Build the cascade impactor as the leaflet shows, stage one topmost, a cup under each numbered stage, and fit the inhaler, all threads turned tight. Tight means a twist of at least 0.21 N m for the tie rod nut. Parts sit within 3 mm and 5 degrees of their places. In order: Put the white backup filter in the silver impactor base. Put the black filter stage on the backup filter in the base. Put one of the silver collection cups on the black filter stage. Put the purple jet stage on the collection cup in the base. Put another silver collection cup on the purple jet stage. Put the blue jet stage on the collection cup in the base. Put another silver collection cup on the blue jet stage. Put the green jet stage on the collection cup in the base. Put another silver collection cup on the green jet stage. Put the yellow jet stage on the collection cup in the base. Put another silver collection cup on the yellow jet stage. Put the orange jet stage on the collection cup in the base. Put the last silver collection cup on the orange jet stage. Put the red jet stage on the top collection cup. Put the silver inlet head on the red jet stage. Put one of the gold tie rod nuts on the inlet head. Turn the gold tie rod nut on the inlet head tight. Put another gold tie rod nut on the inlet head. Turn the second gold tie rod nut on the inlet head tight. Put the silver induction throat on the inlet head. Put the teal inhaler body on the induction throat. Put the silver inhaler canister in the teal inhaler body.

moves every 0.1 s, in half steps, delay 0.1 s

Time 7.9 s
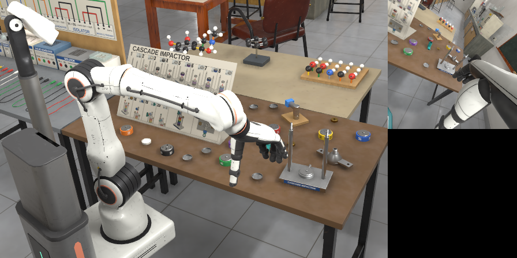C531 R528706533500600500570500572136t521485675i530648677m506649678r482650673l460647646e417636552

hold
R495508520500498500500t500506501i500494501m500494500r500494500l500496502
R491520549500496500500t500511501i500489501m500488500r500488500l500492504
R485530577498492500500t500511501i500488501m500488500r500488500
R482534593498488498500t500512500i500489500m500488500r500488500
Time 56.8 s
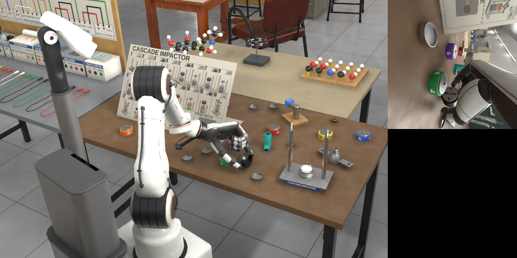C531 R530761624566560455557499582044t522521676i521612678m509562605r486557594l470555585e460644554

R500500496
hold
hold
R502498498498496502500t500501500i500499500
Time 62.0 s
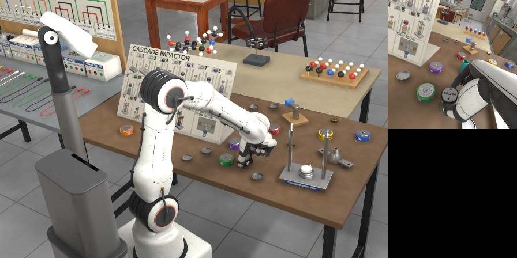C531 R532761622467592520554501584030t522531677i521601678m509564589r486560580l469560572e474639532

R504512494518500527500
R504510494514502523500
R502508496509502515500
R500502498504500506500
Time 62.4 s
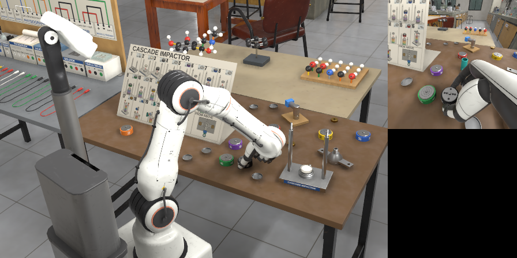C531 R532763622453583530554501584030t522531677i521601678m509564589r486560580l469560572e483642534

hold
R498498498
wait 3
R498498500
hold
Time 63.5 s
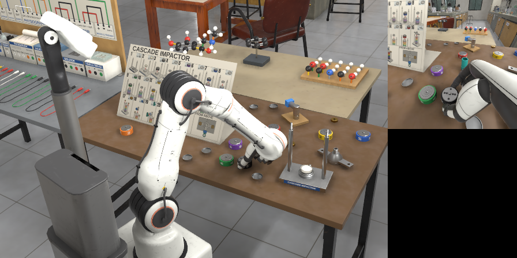C531 R532764622452583530554501584030t522531677i521601678m509564589r486560580l469560572e484642535

R498506500
hold
R500500498
hold
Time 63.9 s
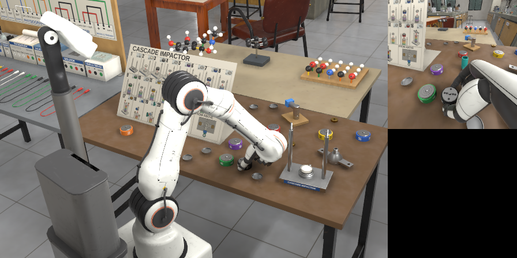C531 R532765622452582530554501584030t521531676i521601678m509564589r485561579l469560572e484642535

hold
Rt501515497i502485497
Rt500505499i500495499
Rt500499500i500501500
Rt500499500i500501500
Rt500498500i500502500
Rt500498500i500502500
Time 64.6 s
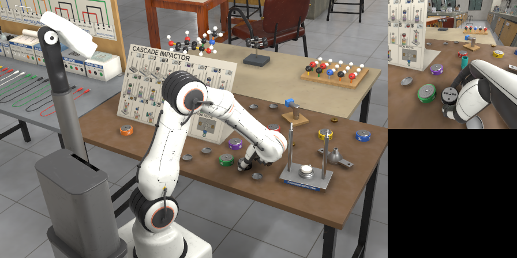C531 R532765622452583530554501584033t521529676i522603678m509564589r485561579l469560572e484642535

Rt500495500i500506500m500499502r500499502l500499502
Rt500492500i500510500m500499508r501496504
Rt500491500i500510500m500497511r500499507l501497507
Rt500493500i500508500m500498510r500499505l502496506
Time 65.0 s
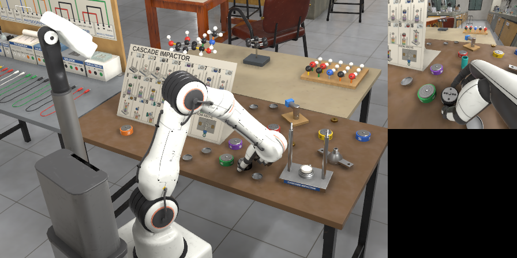C531 R532765622452583530554501584044t521521676i522611678m509562596r486558583l468558575e484642535

R498496500t500499500i499504500m500500508r500500509l501498507
R498476500t500502500l501499505
R500454498t500504500i500499500m500501504r500499507l501500505
R500450498t500510500i501492500m500500499r500500501l501500502
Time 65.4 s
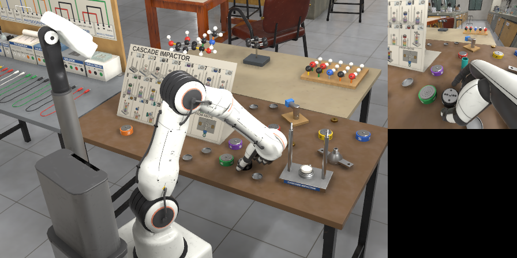C531 R532759622452583530554501584045t521522676i521615678m509562605r486557593l470555584e481641533

R500462500t500501500i500498500m500500501r500500502l500500502
R500478500t500503500i500496500r500500501
Rt500496500i500501500
hold
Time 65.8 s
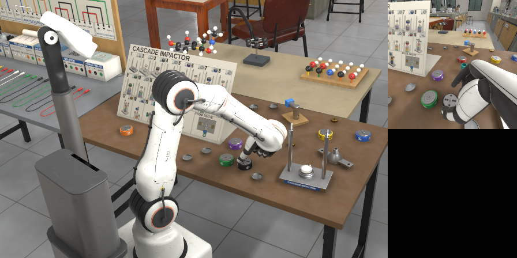C531 R532755622452583530554501584042t522523676i522611678m509562605r486557594l469555585e478640532

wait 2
Rt500495501i500506501m499500506r500500501
Rt500484502i502515502m498505530r499498519l501499505
Rt500477502i506530501m497537561r498515555l501501536
Rt501475499i503528498m497572563r496560575l496533565
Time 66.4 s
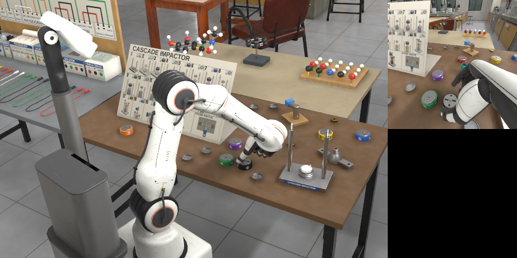C531 R532755622452583530554501584059t521512678i523622680m508562625r486555605l470554588e478640532

Rt500477497i504516498m499572540r497591556l490583557
Ri504508498m500547512r499567525l486587525
R498498498m500522500r500532501l494557496
Rm500513499r500514498l500519492
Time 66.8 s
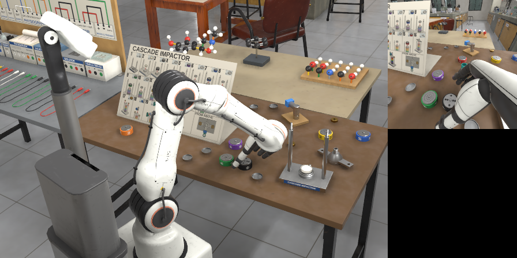C531 R532755622452583530554501584135t521485676i529645678m506639678r482638675l459635652e478640532

Rm500508500l502507496
hold
hold
R498494500496494494500t500508502i500496501m500496500r500496500l500495503
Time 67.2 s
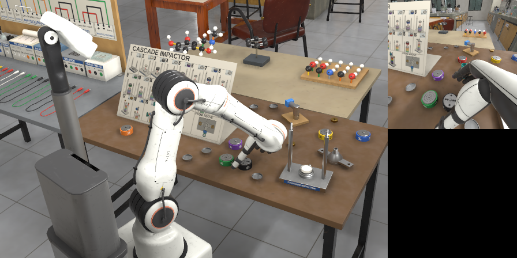C531 R532755622452583530554501584136t521485675i530647677m506649678r482650673l461643648e478640532

R496488502491488485500t500514502i500491501m500490500r500490500l500490505
R494486504487484479500t500515501i500489500m500489500r500488500l500490505
R494486504488482475500t500511500m500488500r500488500l500492504
R494486504488482473500t500508499i500493499m500488500r500488500l500490503
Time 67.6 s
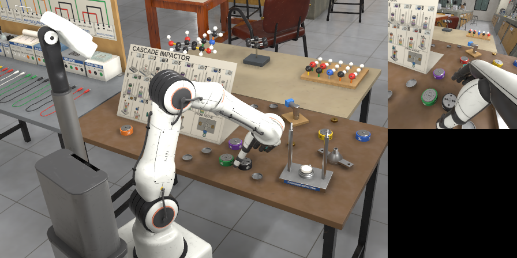C531 R531753622462591518545501589114t522501677i530635678m506638678r482637673l461632653e474639531

R494486504490482471500t500510500i500489500m500488500r500488500l500489502
R494488502490482471500t500511500i500488500m500488500r500488500l500489501
R492490501490480473500t500512500i500489500m500488500r500488500l500488500
R492492501492480473500t500510500i500489500m500488500r500488500l500495500
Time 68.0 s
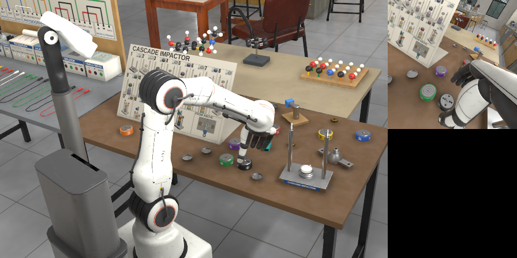C531 R531751622478597507534500594091t522511677i530623678m506624678r482624673l461619655e468638529

R492494501494482472500t500509500i500488500m500488500r500488500l500496500
R492496499494482472500t500498500i501500500m500499500r500496500l500502500
R492496499494480472500t500504500i500498500m500499500r500496500l500498500
R492498499496480472500t499500500i500497500m500497500r500498500
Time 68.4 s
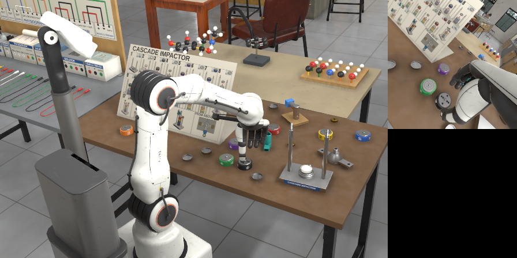C531 R531751622502600500517500598076t522518677i530616678m506615678r482612673l461615655e463637526

R492502499498484474500t500504500i500495500r500497500l500497500
R494510498497488482500t500504500i500495500m500495500
R496518498499492490500t500507499m500499499
R500514498500498496500t501514498i500493499m500497499
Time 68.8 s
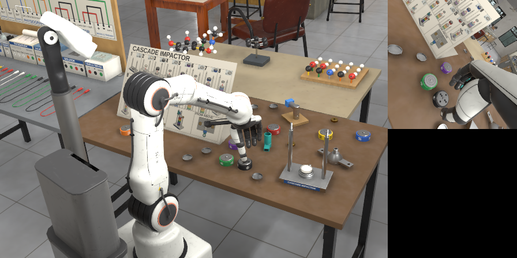C531 R530752622516599498508500600066t521522677i530610678m506609678r482610673l461612655e461636525

Rt500501500i500499500m500499500
hold
hold
R500526500
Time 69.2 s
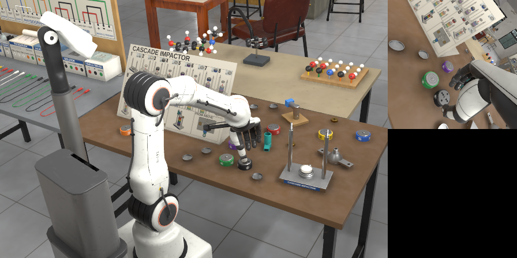C531 R530753622517599498508500600060t521526677i530607678m506608678r482609673l461612655e461636525

R500552500500498500500t500503500i500497500m500497500r500497500l500498500
R500550500t500509500i500491500m500492500r500492500l500493500
R500530498t500512500i500487500m500488500r500488500l500489500
R498512498t500511500i500488500m500488500r500488500l500489500
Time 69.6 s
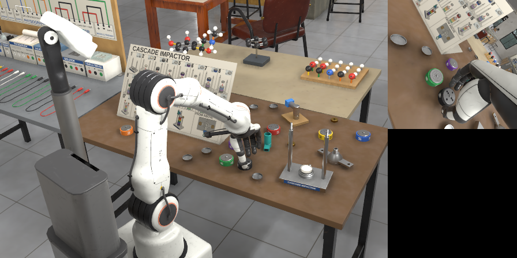C531 R531762623517599498507500600052t521530677i530603678m506603678r482604673l461608655e465637529

Rt500502499i500498499m500502500r500495500l500495500
R500502496t501508498i499497498m500503499
Rt502514497i499495498m500501499
Ri499493499m500498499
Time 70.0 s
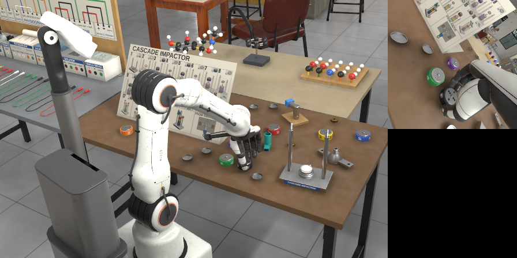C531 R530763622517599499507500600050t521531676i530602678m506602678r482597673l461600655e466637529

R500500500t501514498i500490499m500496499r500499500l500499500
Rm500495499l500498500
hold
R500496500i499490498m500496499r500499500
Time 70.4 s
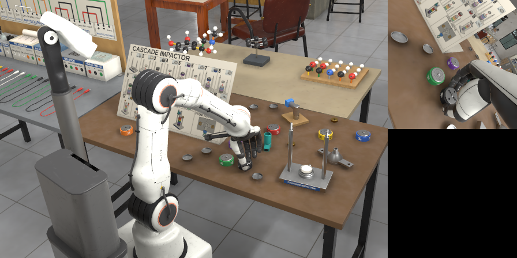C531 R531763622517599499507500600048t521532677i530602679m506601678r482596673l461599655e466637529

R502480500
R508460501
R530448504
R554446508
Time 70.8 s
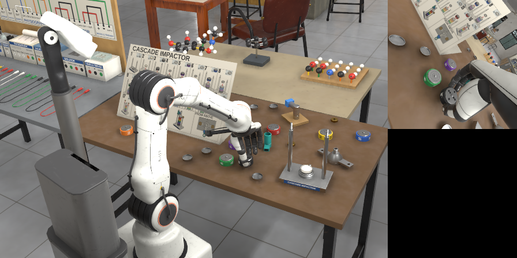C531 R533756623517598499507500600048t521531677i530602678m506601678r482595673l461598655e464637528

R575448511
R587452512498502500500
R592454510
R594456510
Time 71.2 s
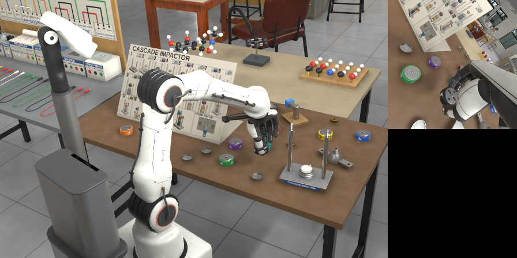C531 R552746626517599498508501600048t521531677i530602678m506601678r482595673l461598655e472639532

R592460506
R594460502
R593462492
R590464480
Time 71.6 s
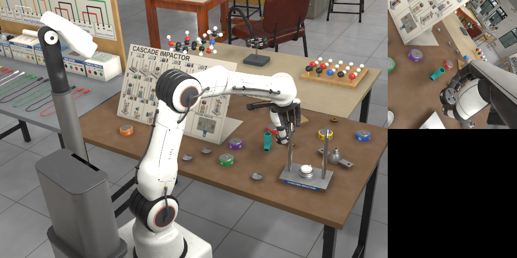C531 R572737626516599497508501600048t521531677i530602678m506601678r482595673l461598655e483643538

R577470461500502498500
R558480446
R533492426498504498500
R512504415
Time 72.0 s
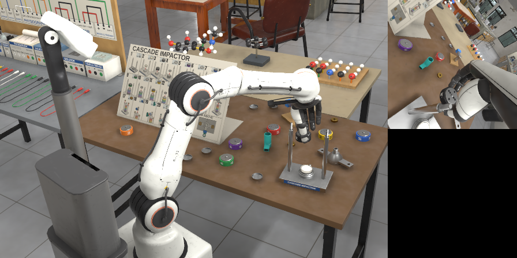C531 R585733615517599497509502600048t521531677i530602678m506601678r482595673l461598655e488644536

R495518420498504500500
R488534435498504500500
R487552453
R492560467
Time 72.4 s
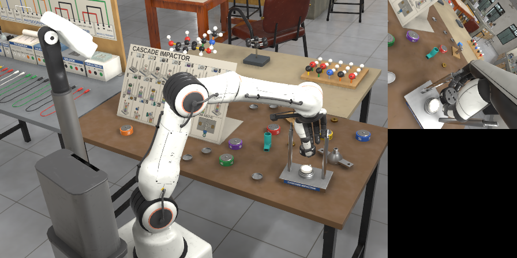C531 R584740600517598496511502599048t521531677i530602678m506601678r482595673l461598655e485642531

R495560478
R497548486
R497526492
R498506496t503514497m500497499
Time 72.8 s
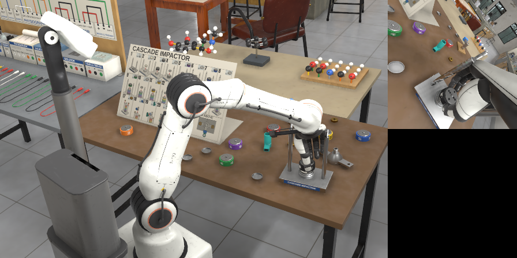C531 R584751597517598495511503599048t521531677i530602678m506601678r482595673l461598655e487643531

hold
hold
R498504500
R496510500
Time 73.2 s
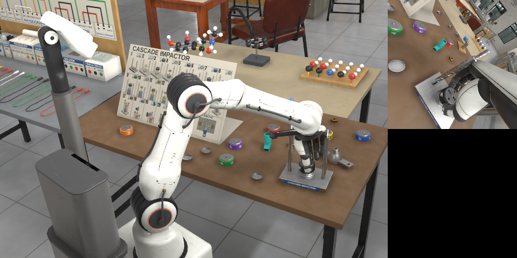C531 R584752597517598495511503599048t522532677i530602678m505601678r482595673l461598655e487643531

R496512500500502500500
R498508500
R498506500t500514497
R498506500
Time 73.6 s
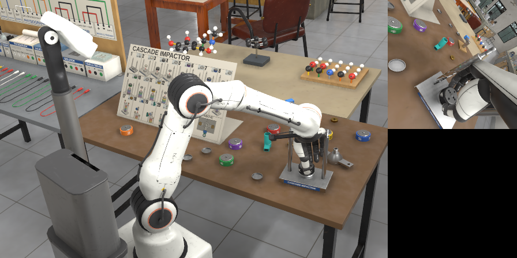C531 R583754597517598495512503599048t522532676i530602678m505601678r482595673l461598655e488643532

hold
hold
Rt501511499i500493499m500498500
R498498498t500504500i500498500m500499500
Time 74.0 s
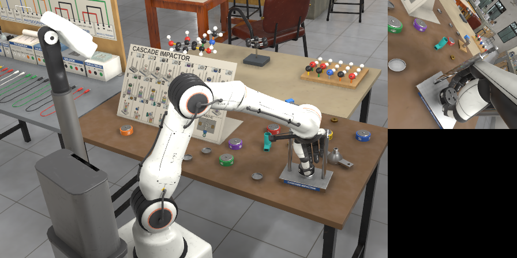C531 R583754597517598495512503599048t521531676i530602678m505601678r482595673l461598655e488643532

R498496498t500499500i500501500m500501500r500501500l500501500
R500492498t500499500i500501500m500501500r500502500l500502500
R500474500t500498500i500502500m500502500r500503500l500503500
R500452500t500498500i500502500m500503500r500503500l500503500
